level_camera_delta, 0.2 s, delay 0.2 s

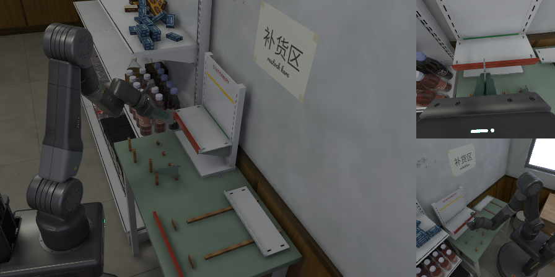R -125 850 1227, 69 66 31, 41 0 -91, 2. Base. Camera 1884, 4 62 79, 100 -6 0

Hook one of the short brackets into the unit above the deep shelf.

R526440579500500500498 B500500500
